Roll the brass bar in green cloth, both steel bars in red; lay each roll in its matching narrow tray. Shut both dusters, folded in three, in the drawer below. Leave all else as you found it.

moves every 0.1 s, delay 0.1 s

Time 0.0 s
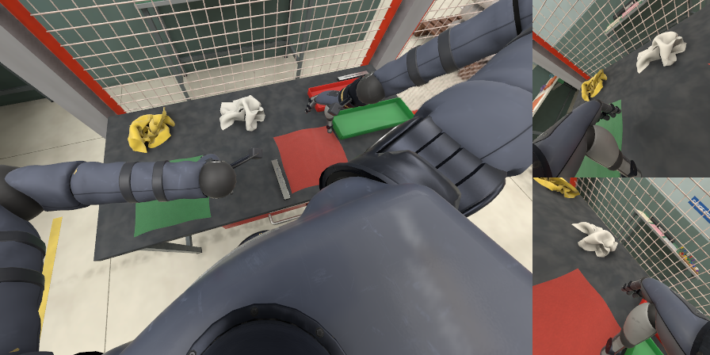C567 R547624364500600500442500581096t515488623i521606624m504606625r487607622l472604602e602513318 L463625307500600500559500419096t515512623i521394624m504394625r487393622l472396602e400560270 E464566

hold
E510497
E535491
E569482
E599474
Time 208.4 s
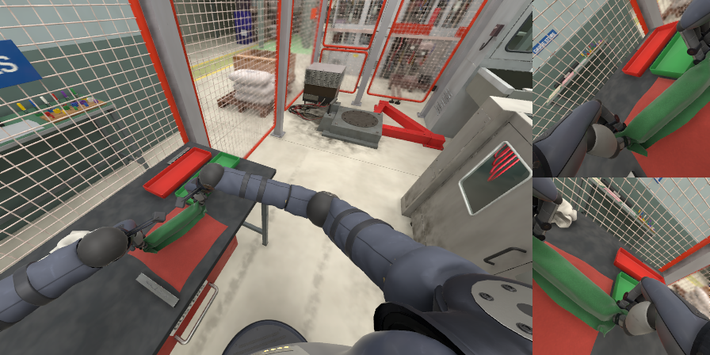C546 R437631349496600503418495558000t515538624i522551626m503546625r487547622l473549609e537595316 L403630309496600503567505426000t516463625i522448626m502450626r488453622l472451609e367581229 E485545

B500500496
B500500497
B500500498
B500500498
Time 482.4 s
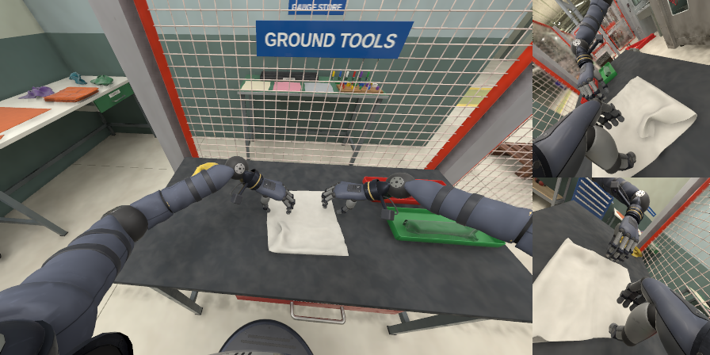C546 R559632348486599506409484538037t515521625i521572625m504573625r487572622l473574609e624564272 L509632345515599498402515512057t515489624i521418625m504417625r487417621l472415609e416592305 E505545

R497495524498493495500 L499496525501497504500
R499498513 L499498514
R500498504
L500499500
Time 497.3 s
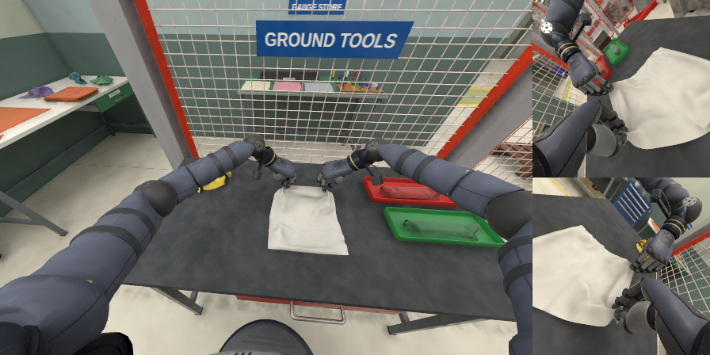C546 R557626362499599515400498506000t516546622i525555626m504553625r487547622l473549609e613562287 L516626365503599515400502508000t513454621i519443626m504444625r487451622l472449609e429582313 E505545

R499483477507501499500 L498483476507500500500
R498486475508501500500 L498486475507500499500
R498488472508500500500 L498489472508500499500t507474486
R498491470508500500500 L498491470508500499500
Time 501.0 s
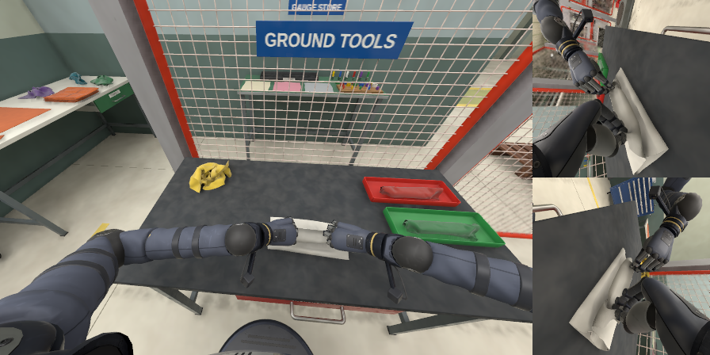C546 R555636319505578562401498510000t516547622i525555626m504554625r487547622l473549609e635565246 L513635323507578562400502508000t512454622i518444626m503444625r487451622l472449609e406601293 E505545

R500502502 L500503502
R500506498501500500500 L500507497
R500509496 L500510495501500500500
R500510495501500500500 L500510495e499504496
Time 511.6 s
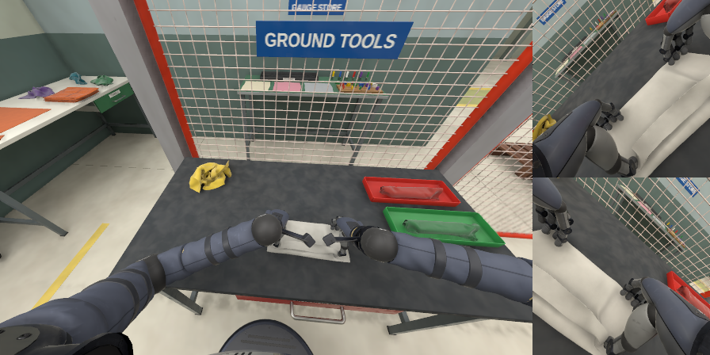C546 R560644318500600500505500600072t516503623i521590624m504591624r487583621l472583609e629575258 L511643325500600500468500405068t516495623i521416625m504408624r488419622l473418609e427619284 E505545

R501502496t502531493i500482498m500488499r500496500l500497500 L499502497i500517497m500512500r500504500l500503500
R501502497t501514496i500487498m500489499r500490500l500490500 L499502497t500486496i500511498m500511499r500510500l500509500
R501502497t499499501i500493500m500492500r500487500l500488500 L499501497t499502501i500506500m500507500r500512500l500512500
R500502496t499492504i500497501m500494501r500489500l500489500 L498501497t498506503i500504501r500510500l500510500
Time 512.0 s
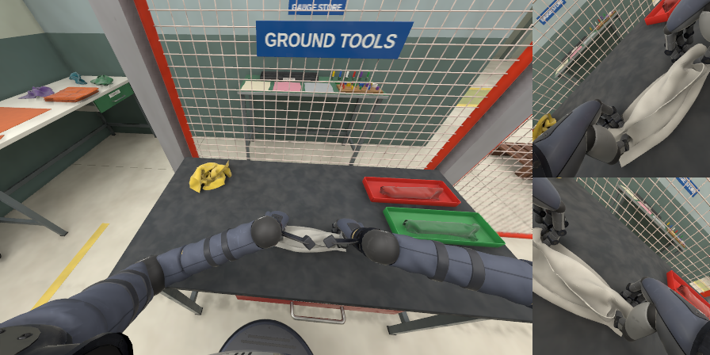C546 R560644317500600500505500600012t517541618i521565623m504572623r488574621l473576609e629575257 L510644323500600500468500405014t517461619i521436623m504427624r488427622l473425609e427619283 E505545

R500502495t499491504r500492500l500493500 L498501497t499508503i500502501m500502501r500507500l500507500
R500502496t499492503i500500501m500497501r500494500l500495500 L498502497t499506502m500501501r500505500l500505500
R501502496l500496500 L499502497t499505502m500501501r500504500
Rt499496501r500497500l500497500 L499501498t499505502l500503500
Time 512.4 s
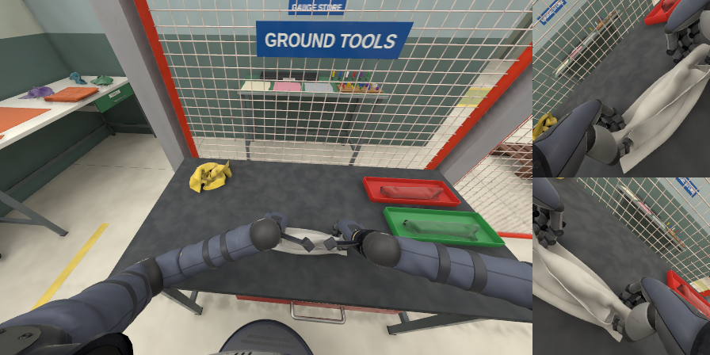C546 R560643316500600500505500600018t516533623i521564624m504567624r488565622l473567609e629575257 L510644322500600500468500405019t516467622i521438625m504430624r488435622l473434609e426619282 E505545

Rt499497501r500497500l500497500
Rt499497501 Lr500502499
Lt500503501i500501501l500501500
Lm500501501
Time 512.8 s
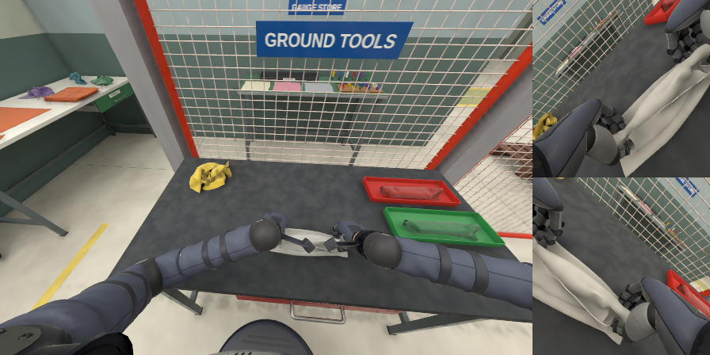C546 R560643315500600500505500600021t516529624i521564625m504566625r488561622l473563609e630575256 L510643322500600500468500405021t515470624i521438625m504431625r488439621l473437609e426619282 E505545

Rt500498501 Lr500501500l500501500
Lr500502500l500502500
Lt500501501i500501500m500502500
Rm500499500r500499500l500499500 Lr500502500
Lt500501500i500502500l500501500
Lt499500500m500502500r500502500l500502500
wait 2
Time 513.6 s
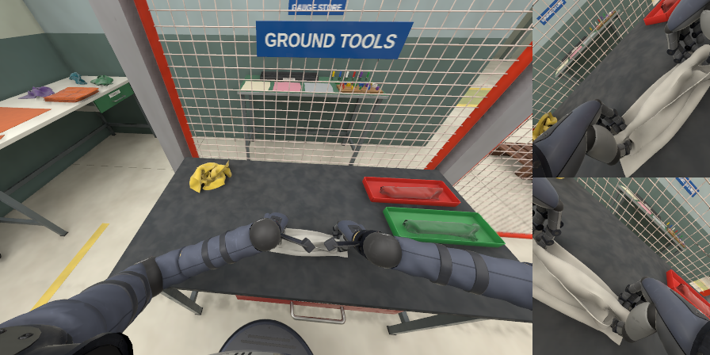C546 R560643316500600500505500600021t516529624i521564625m504566625r488560622l473562609e630575256 L510643322500600500468500405019t515471624i521440626m504434625r488442621l472441609e426619282 E505545

Li500502499r500501500
Rm500499501
Lm500501500
Rr500499500
Rm500499500l500499500
hold
Rt499499500m500499500
Rt499496501i500502502m500502501r500502501l499503501 Lt500503501i500498501m500497501r500497501l499497501
R500503498t499483502i500517503m499516502r499519503l499514501 Lt500517503i500482504m500483503r499480504l497482502
Rt500469501i500530502m500531502r499538502l497530499 Lt500533501i500462501m500469502r500463503l499468499
Rt500465499i500536499m500536500r500541499l499537494 L499503500t500538498i500460498m500465500r500460500l500467495
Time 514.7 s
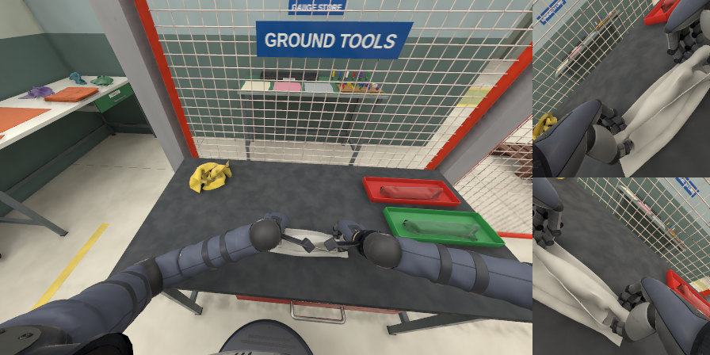C546 R559643315500600500505500600036t515521626i521572627m504572627r487569624l472569610e630575256 L510643322500600500468500405033t515477626i521432628m504427627r487432624l470431612e426619283 E505545

Rt500468495i500529496m500529498l500526494 Lt500534494i500464493m500471497l502473492
Rt500476494i500516496m500525496r501518496l502515494 Lt500526493i499479494m500474496r500484497l502485493
Rt500488496i500506498m500518496r500507498l502506496 Lt500512496i500493498m500481496r500491497
Rt500499500i500501500m500512497r500502499 Lt500500501i500502501m500488497r500495498l500494497
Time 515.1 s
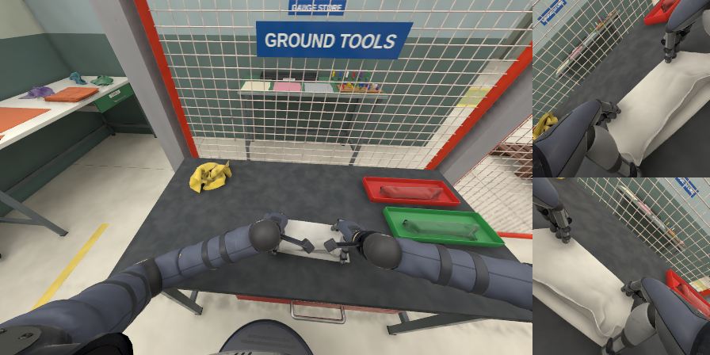C546 R560644315500600500505500600096t515484622i521606624m504609625r488607622l472601604e630575256 L510644321500600500468500405096t515517621i521390622m504390624r487397623l472400604e426619282 E505545

Rt500505502m500505498r500499500l500503498 Lt500494502m500495498
Rm500501500 Lm500501500
Rm500498500 Li500502501m500506502
R500500499m500496501 L500500499t500498501m500509503
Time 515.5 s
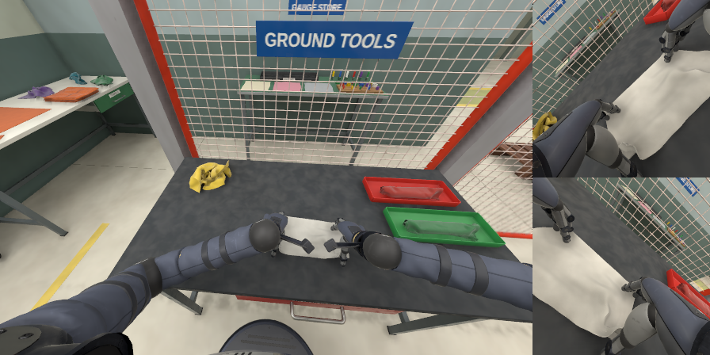C546 R560644315500600499505501600096t515486622i521606624m504616622r488607621l473601604e629575256 L509644321500600500468500405096t515514622i521393624m504383622r487393621l472396602e426619282 E505545

Rt500501500m500494502 Lm500509503
Rm500494502 Lm500508502
R500500498m500493502 Lm500507502
Rm500493502 L499501499m500506501
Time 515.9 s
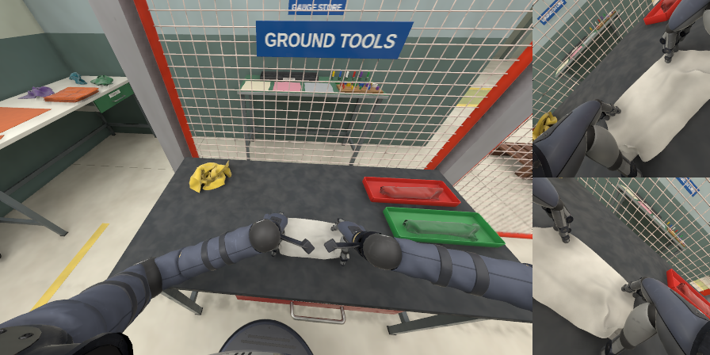C546 R560644315500600500505500600096t515488623i521605625m504611624r488607621l473602604e630575256 L509644321500600500468500405096t515512623i521395624m504391625r487393621l472395602e426619282 E505545

R500501499 Lm500506501
R500501499m500495501 L500501499
R500501498m500495501 L500501499
L500501498
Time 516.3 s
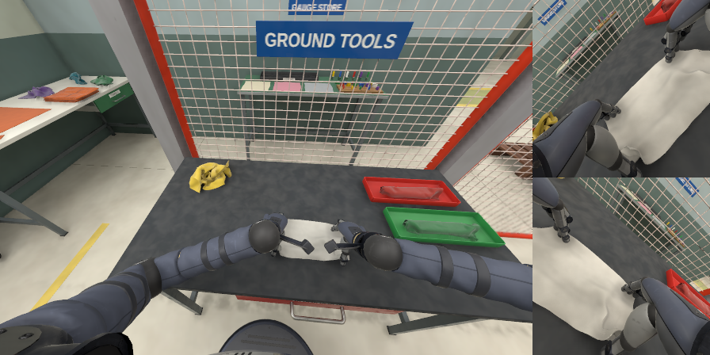C546 R560643314500600500505500600096t515488623i521605625m504608625r488607621l473602604e630575256 L509644321500600500468500405096t515512623i521395624m504394625r487393621l472395602e426619282 E505545

Rm500496501
Lm500502501
hold
hold
Lm500501500
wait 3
Rm500498501 Lm500501500
Lm500500501
hold
hold
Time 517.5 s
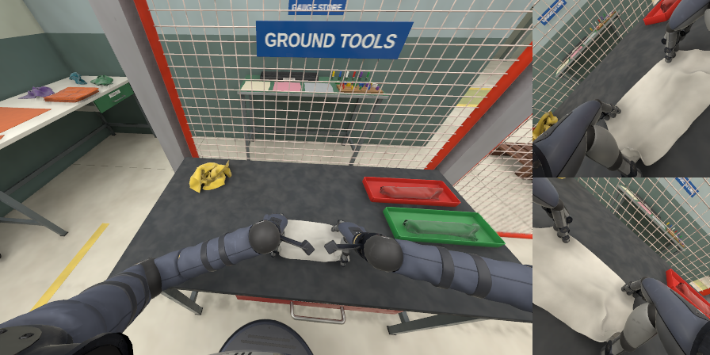C546 R560643314500600500505500600096t515488623i521605625m504606626r488607621l473602603e630575256 L509643320500600500468500405096t515512623i521395624m504394626r487393621l472395602e426620282 E505545

hold
Lm500500499
hold
hold
Rm500498500
Lm500500501
hold
hold
hold
Lm500499500
hold
Rm501499500
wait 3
R499498500 L500498500
R498494500m500498501 L500494500
R499490501 L500490501
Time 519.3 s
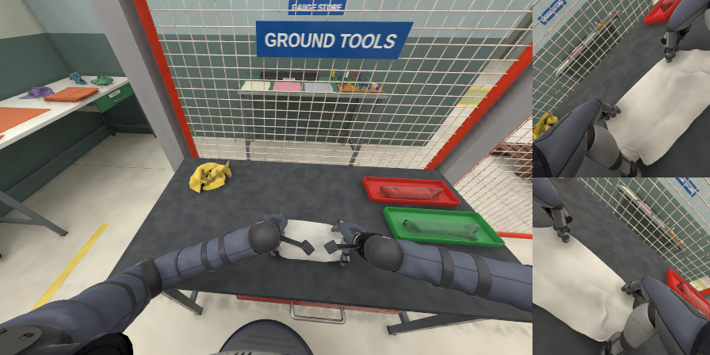C546 R559643314500600499505501600096t515488623i521605625m505606625r488607621l473603603e630575256 L509643320500600500468500405096t515512623i521395624m504393625r487393621l472395602e426619282 E505545

R499487501501499500500m499501500 L499487500
R499485501 L498486500501501500500m500501500
R501485501501497500500 L497485500502503499500
R503484502502494500500 L494484502502506499500e489492507
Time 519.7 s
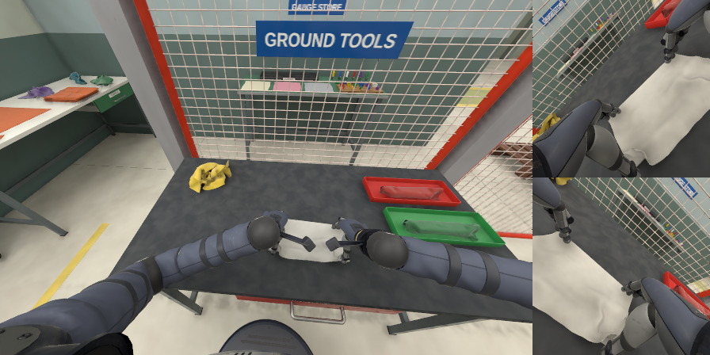C546 R559638314500600500504500600096t515488623i521605625m504606625r488607621l472603603e630573255 L509638320500600500468500405096t515512623i521395624m504393625r487393621l472395602e426619283 E505545

R506482504502493500500 L490482504503508499500e482489508
R509482506502493501500 L483481507503508499500
R513481508502492501500 L479481509503509498500
R516479508502492500500 L475480511503509498500
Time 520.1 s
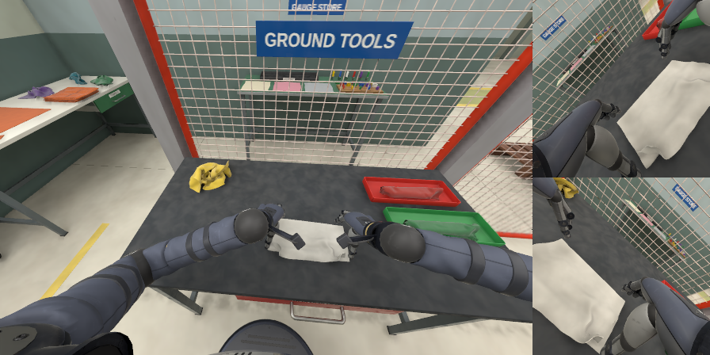C546 R562630316500600503494497600096t515488623i521605625m504606625r488607621l472603603e633568251 L504630322502600504458505409096t515512623i521395624m504394625r487393621l472395602e419614286 E505545

R517479509503492500500 L472479512503508498500
R515482509502494500500 L475482510502507499500
R512486506501496500500 L481486508501505499500
R507492504501497500500 L490492505501502499500
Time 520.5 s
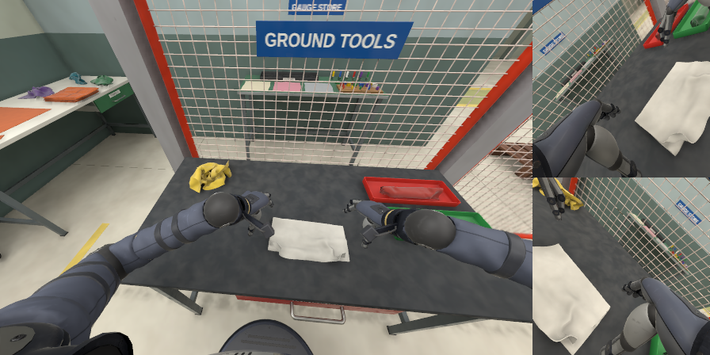C546 R569621320499600506483494598096t515488623i521605625m504606625r488607621l472603603e636561243 L493622327505600508447510416096t515512623i521395624m504394625r487393621l472395602e405607286 E505545

R503498502
hold
hold
hold
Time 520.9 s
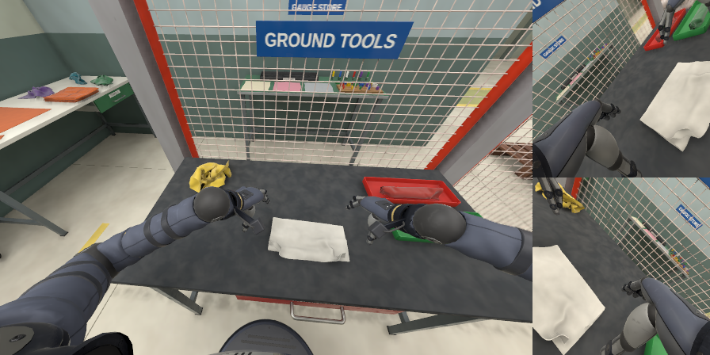C546 R570620321499600507480493598096t515488623i521605625m504606625r488607621l472603603e637560241 L491619328506599509445511417096t515512623i521395624m504394625r487393621l472395602e402605285 E505545

hold
L500501500
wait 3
L499500499
hold
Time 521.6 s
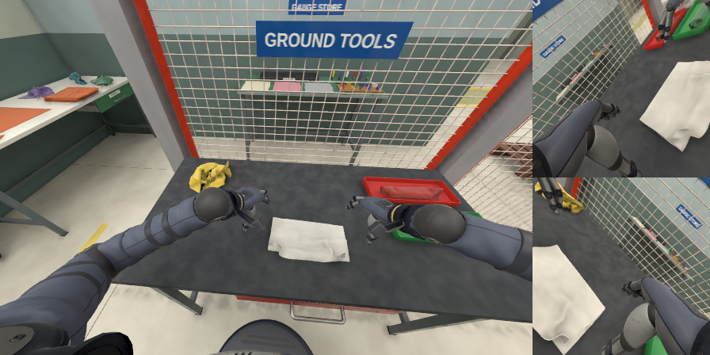C546 R570620321499600507480493598096t515488623i521605625m504606625r488607621l472603603e637560241 L491620328506599509445511417096t515512623i521395624m504394625r487393621l472395602e402606285 E505545

L500500500
hold
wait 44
R494503499t500504501i500498501m500498500r500498500l500498501 L509502497501503500500t500499500i500501500m500502500r500503500l500501501
R488506498501500501500t500516502i500490501m500490500r500489500l500492504 L520505495501506499500t500491501i500510501m500510500r500511500l500507504
